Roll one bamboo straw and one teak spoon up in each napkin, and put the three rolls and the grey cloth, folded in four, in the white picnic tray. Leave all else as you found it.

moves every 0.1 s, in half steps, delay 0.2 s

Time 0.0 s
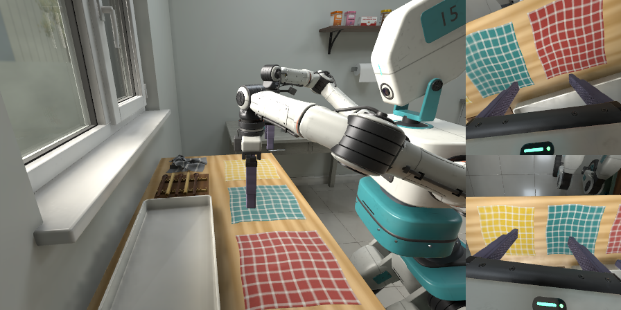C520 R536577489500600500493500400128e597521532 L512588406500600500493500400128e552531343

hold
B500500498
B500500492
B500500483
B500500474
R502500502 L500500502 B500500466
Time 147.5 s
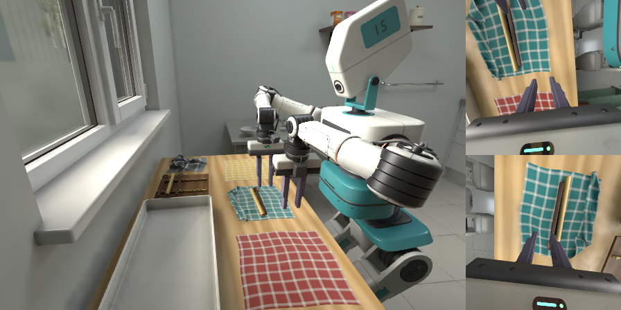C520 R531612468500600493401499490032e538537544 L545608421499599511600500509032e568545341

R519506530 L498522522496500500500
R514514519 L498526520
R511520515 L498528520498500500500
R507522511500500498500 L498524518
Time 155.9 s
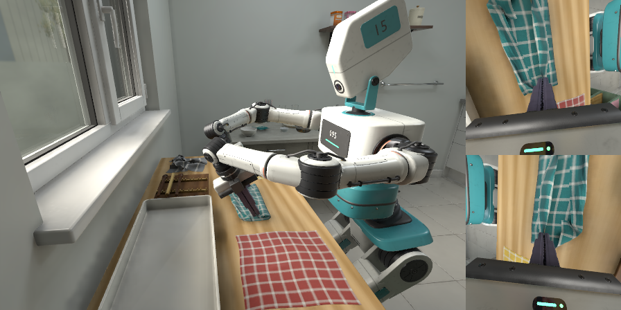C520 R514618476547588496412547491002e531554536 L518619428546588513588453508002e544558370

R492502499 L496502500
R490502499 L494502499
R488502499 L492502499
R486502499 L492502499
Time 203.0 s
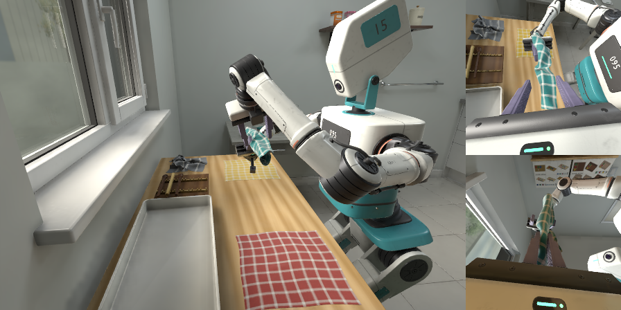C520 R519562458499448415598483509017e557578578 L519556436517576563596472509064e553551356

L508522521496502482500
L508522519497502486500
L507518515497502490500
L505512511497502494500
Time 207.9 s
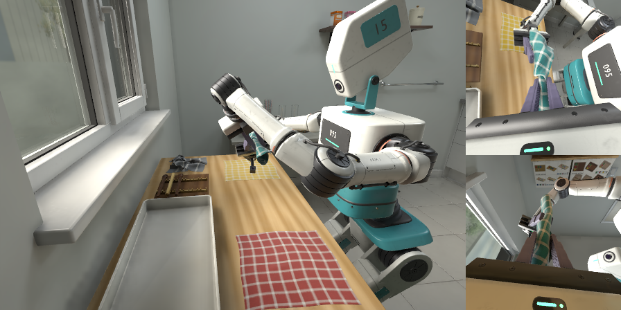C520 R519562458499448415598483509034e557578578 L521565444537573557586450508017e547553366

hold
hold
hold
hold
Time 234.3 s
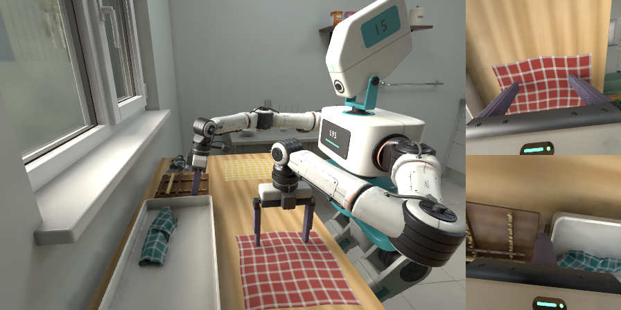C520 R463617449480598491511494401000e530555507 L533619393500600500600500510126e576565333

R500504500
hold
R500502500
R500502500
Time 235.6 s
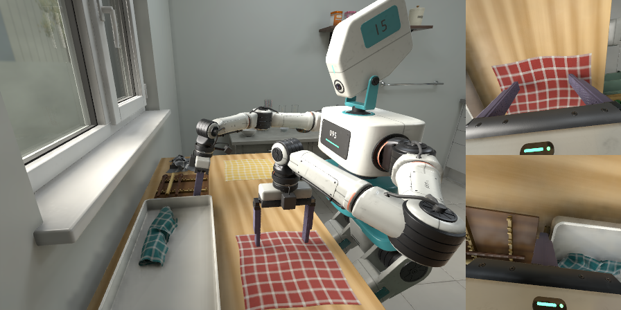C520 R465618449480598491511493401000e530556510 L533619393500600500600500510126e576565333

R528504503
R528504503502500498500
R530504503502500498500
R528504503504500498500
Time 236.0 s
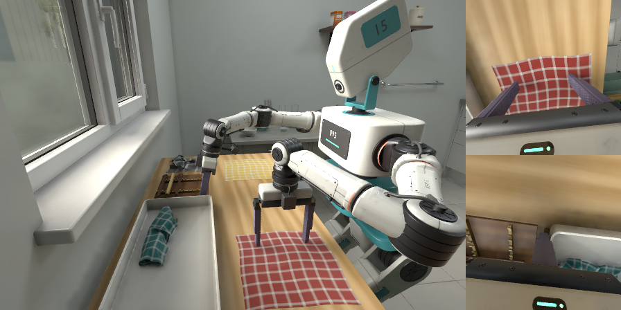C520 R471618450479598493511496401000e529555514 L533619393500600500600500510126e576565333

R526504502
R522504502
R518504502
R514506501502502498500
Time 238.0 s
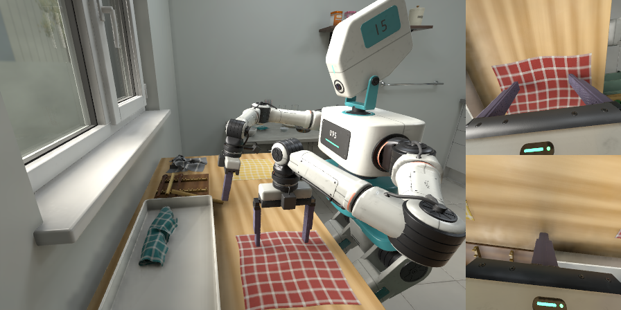C520 R491618451483598498510499400000e530552523 L533619393500600500600500510126e576565333

R518498502500500498500
R512498501
R506500501500500498500
R502500500
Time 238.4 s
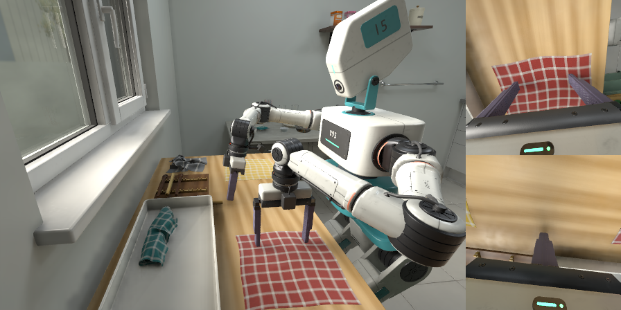C520 R496618452484599498510499400000e530552525 L533619393500600500600500510126e576565333

hold
hold
R500500498500500498511
R498502498500500498525
R496502498500502498500
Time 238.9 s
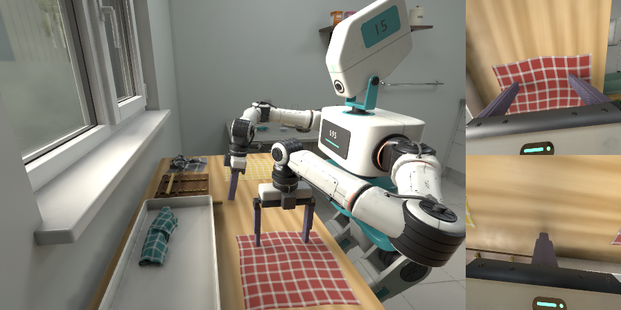C520 R497618452485599498510499400000e530552525 L533619393500600500600500510126e576565333

R496502498500502498522
R494502497500502496500
R492502497
R488504497500500496500
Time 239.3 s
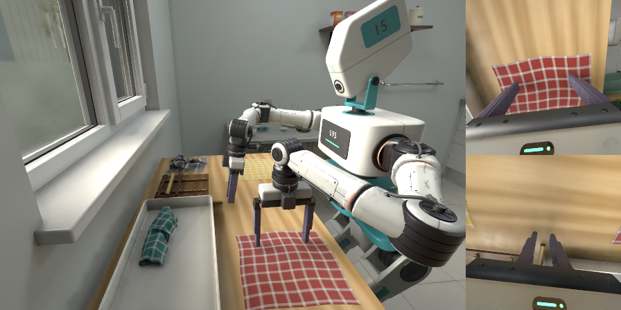C520 R496619451487599498508500400032e530552524 L533619393500600500600500510126e576565333

R484504497500502496500
R478506498500502496500
R474506498500500496500
R470506497
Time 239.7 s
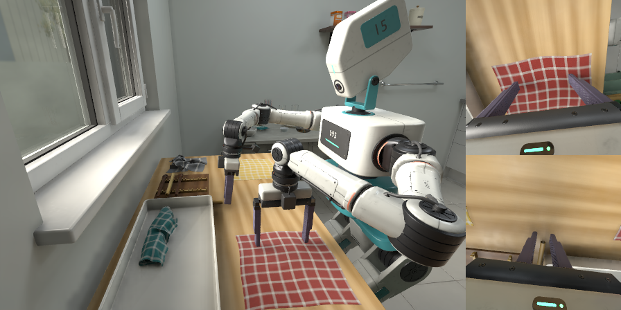C520 R494619451490599499507500400032e529553521 L533619393500600500600500510126e576565333

R470506497500502498500
R474504498500502498500
R482504498
R490502497500500500500
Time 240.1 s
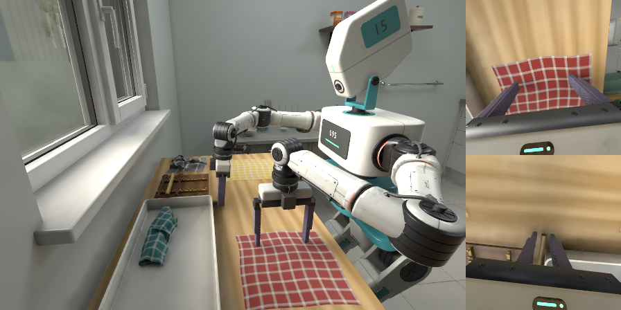C520 R487621450493600499506500400032e529555516 L533619393500600500600500510126e576565333

hold
R500500500
hold
R500500500500500500495
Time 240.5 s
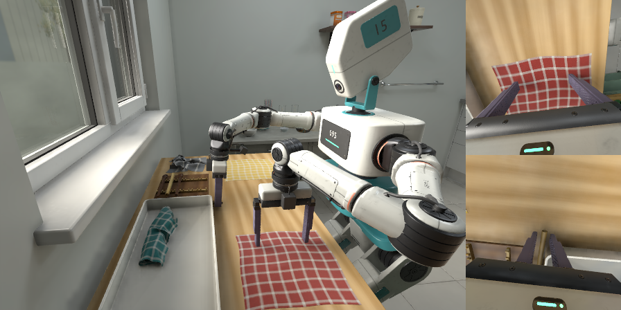C520 R485621450493600499506500400032e529555514 L533619393500600500600500510126e576565333

R500500500
hold
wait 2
R500500500500500500495
hold
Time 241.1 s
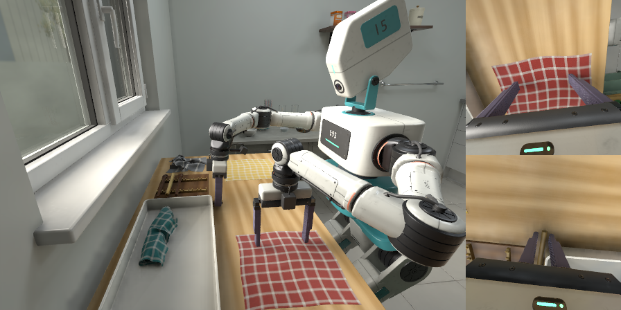C520 R485621450493600499506500400027e529555514 L533619393500600500600500510126e576565333

R500500500500500500495
hold
R500500500500500500495
hold
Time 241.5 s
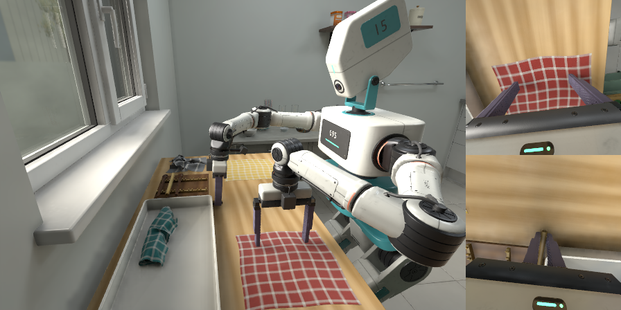C520 R485621450493600499506500400017e529555514 L533619393500600500600500510126e576565333

R500500500500500500496
hold
R500500500500500500496
R500500500500500500505
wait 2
R502490500 L500502500
R504480500 L500506500
R506472501 L500508500
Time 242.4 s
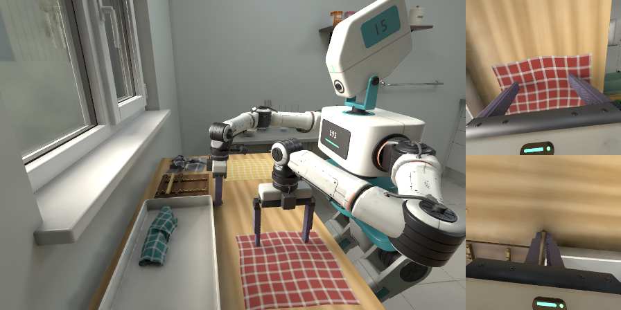C520 R485621450493600499506500400014e529555514 L533619393500600500600500510126e576565333

R508468503 L500508500e502496498
R510468503 L500508500
R510468503 L500506500
R510470503 L500506500
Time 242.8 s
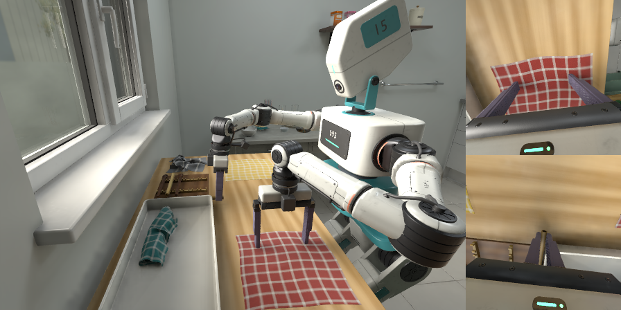C520 R486617450493600499507500400014e530553515 L533620393500600500600500510126e577565333

R512474503500504500500 L500504500
R511476509500512498500 L500504500
R513474515500518498500
R512476521500526498500
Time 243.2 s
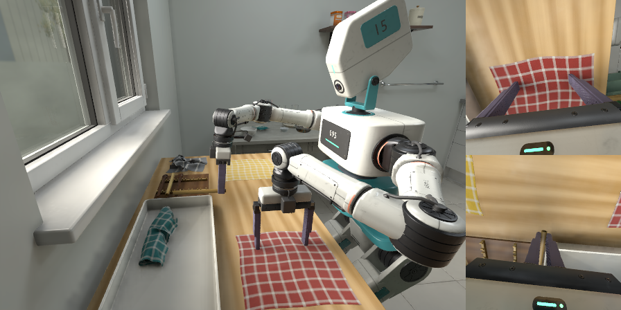C520 R489609451493600499505500400014e530549517 L533622393500600500600500510126e577566333

R514480525500532498500
R514484527500536498500 L499504506
R513486529500536498500 L501504514
R513492529500534498500 L500504524
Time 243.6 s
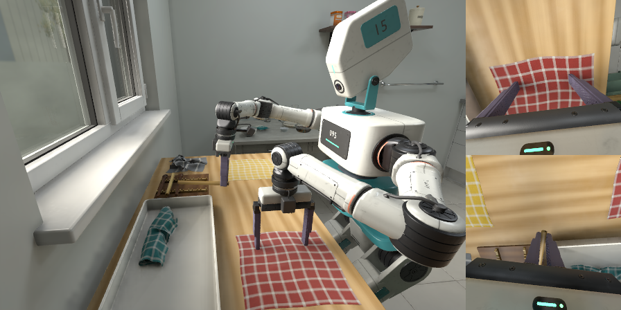C520 R491604455494600500486500401014e531546521 L533622393500600500600500510126e577566333

R513498531502532500500 L499504534
R511500535502532500500 L498504542
R513500537500532498500 L498504546
R512502539500534498500 L497504550
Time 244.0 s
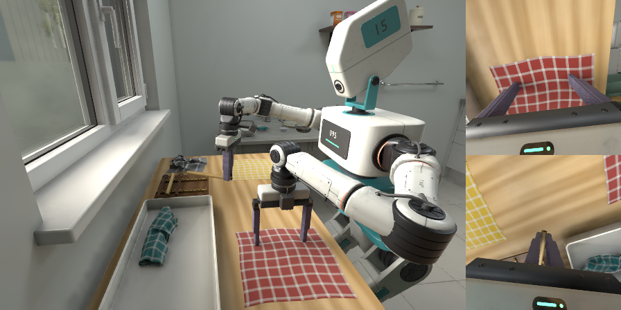C520 R494602462495600502460500408014e531545527 L532622397500600500600500510126e573566335

R512502543500536500500 L499504550
R512502547500536500500 L499504550
R512502547500536498500e512492541 L497504552
R512502547500538498500 L497504552
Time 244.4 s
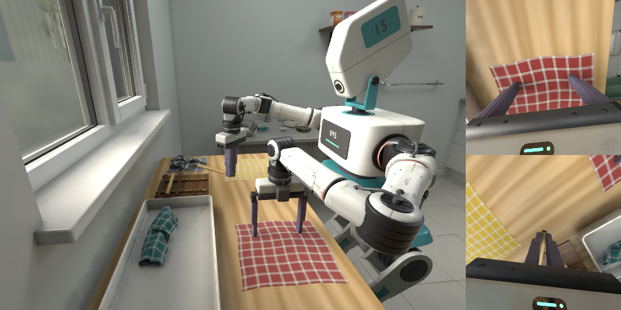C520 R497602471496600503438500422014e533545536 L532622408500600500600500510126e565566341

R512502549502536500500 L499504550
R511502551502534500500 L499504550
R512502549500534500500 L497504550
R510502545500534500500 L497504550
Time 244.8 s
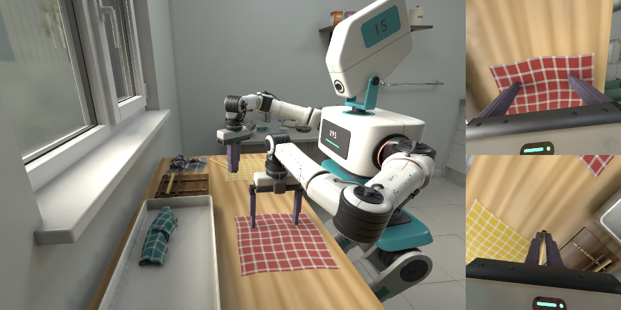C520 R500603482497600505418500443014e536543545 L532622418500600500600500510126e557566349

R510502543502532500500 L497504550
R508500541502530498500 L497504550
R508500539502526500500 L497504552
R507502535500524500500 L497504552e476494544
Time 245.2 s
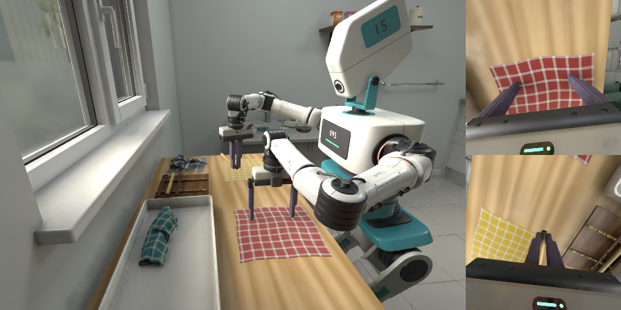C520 R502603492498600506406500466014e539544554 L531622429500600500600500510126e551566358

R505502531500522500500 L499504550
R506500525502518500500 L499504550
R504500518502512500500 L497504550
R503500510500506500500 L498504544
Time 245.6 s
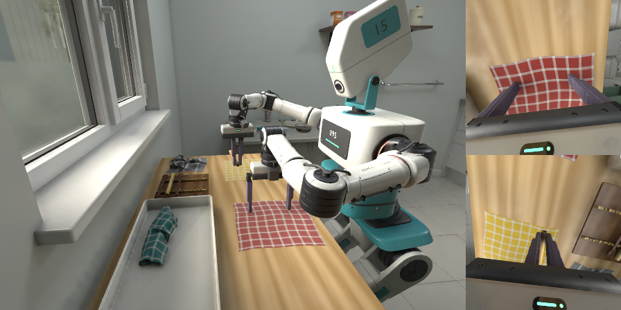C520 R504603500499600506401500484014e542544560 L531622440500600500600500510126e546565367

L499504536
L500504526
L500504520
L499504512
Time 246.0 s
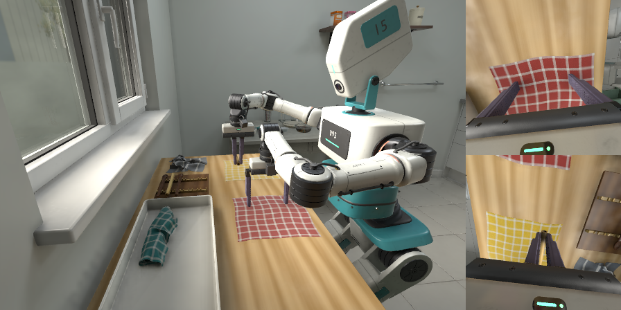C520 R505603502499600507400500490014e544544562 L530622449500600500600500510126e542565376

hold
hold
R498502500 L499504508
L499504514
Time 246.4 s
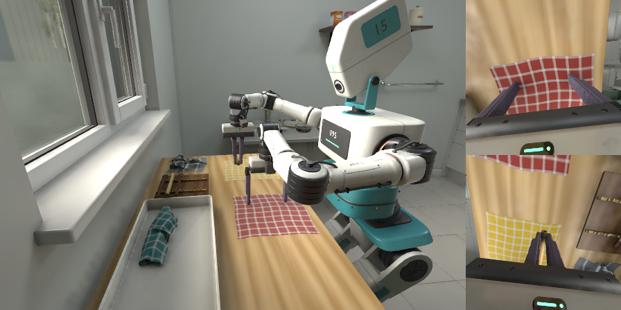C520 R505603502499600507401500490014e544544562 L530622451500600500600500510126e542565378

L498504520500498500500
L500504526
L497504528500498500500
L497504528
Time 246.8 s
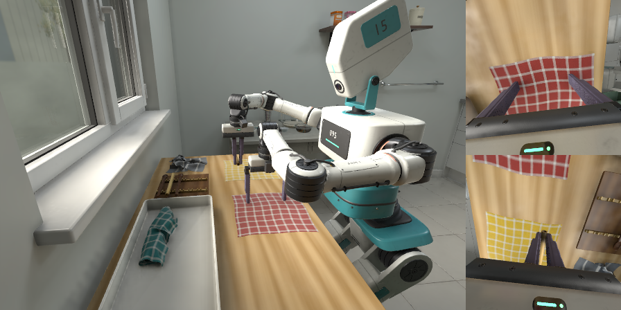C520 R505603502499600507401500490014e544545562 L530622454500600500599500511126e541565380

L498504522502498500500
L501504516
L499504510
hold
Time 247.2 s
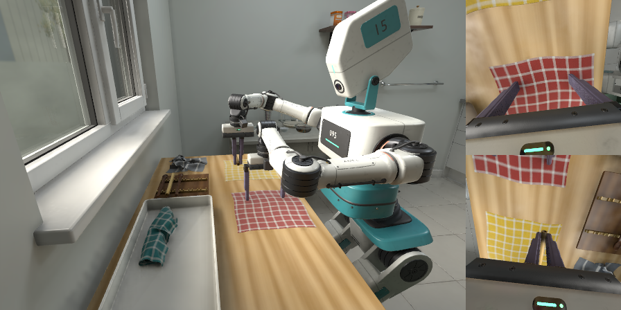C520 R505603502499600507401500490014e544545562 L529622459500600500599500512126e540564385

L500504502500500500500
hold
L500502502
R500500500 L500494502
L500484500
R500500498 L502476498
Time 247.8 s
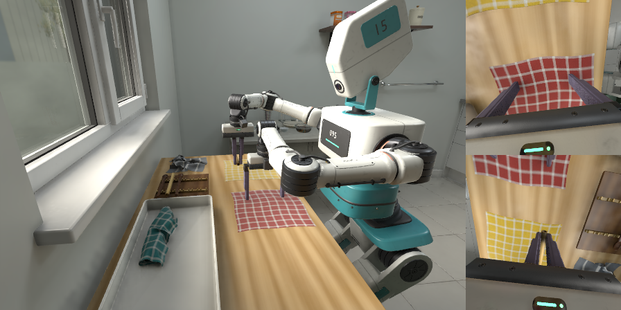C520 R505603502499600507401500490014e544545562 L529622460500600500599500512126e540564386

L501472494500502500496
R500500496 L497470484
L498470474500502500500e506470474
R500500496 L497474464500502500500
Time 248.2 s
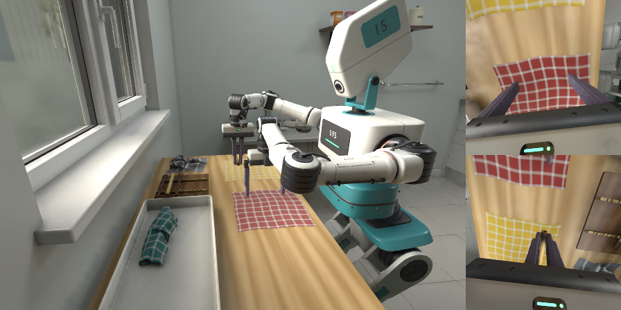C520 R505603502499600507401500490014e543545562 L529618460500600500599500512126e540562386

R501500494 L494478455500502500500
R503500488 L493486447500502500496e517476451
R506500480 L493494443e521472446
R509500469 L494496439500500500496
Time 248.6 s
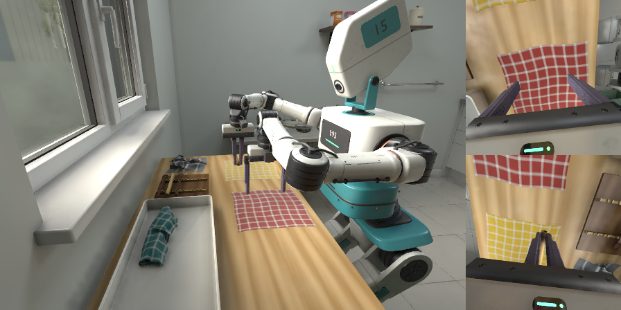C520 R505603501499600507400500490014e543544561 L528611452500600500600500510122e541558379

R512502455 L492496433
R517502443 L491496425502500498496
R520502436e480488454 L489498419
R521502426e479486446 L488498415502500500496
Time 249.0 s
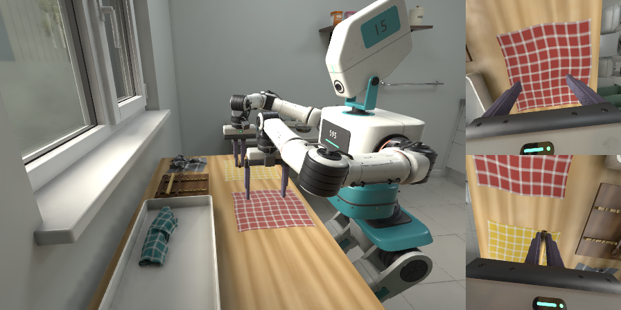C520 R507604494499600507401500490014e541544557 L527610438499600501600501509114e547554366

R523504420 L490498413502500500500
R526506416 L488498409502500500496
R526504414 L488498409502500500500
R524504412 L488498409502500500496
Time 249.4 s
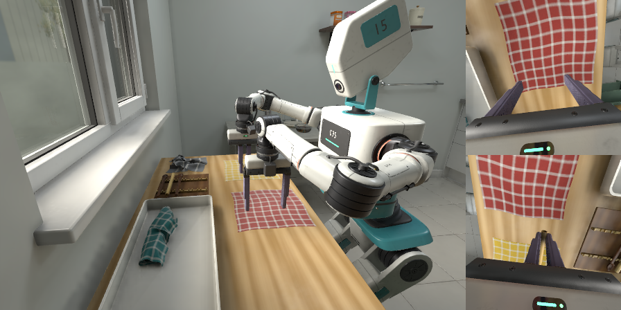C520 R511604478499600507400500490014e536541545 L524609419500600503600500509106e556556351

R524506412 L488498409502500500500
R524506414 L486498410502500500496
R524506418 L488498413502500500500
R523506426 L490500417502498500496
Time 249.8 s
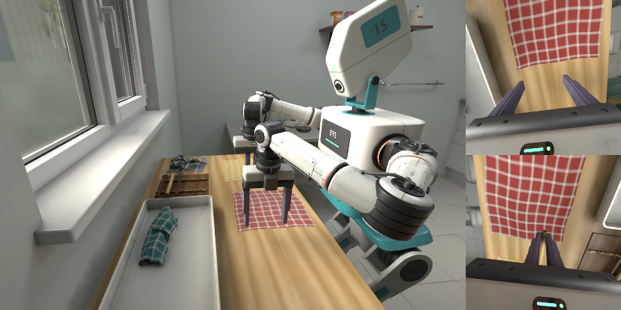C520 R517605459499600507400500490014e532541528 L522609399500600506600500509098e569559338

R520506432 L489500421502498500500
R516508439 L489500427502500500496
R511508449 L490498431
R508510457 L492498439502500502496
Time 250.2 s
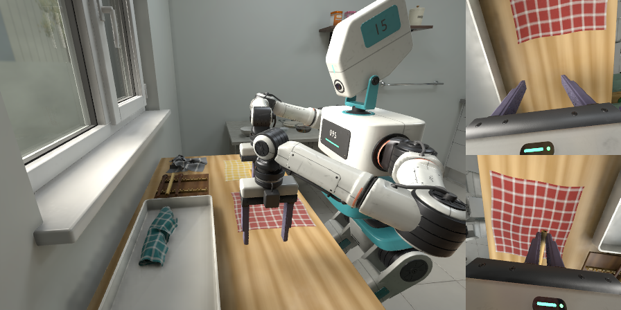C520 R521606444499600507400500490014e532541512 L520609382499600508600500510090e579560332

R508514461 L493500447
R507520465 L494500457500500500496
R505522468 L495500467
R505524470 L498500482500500500496
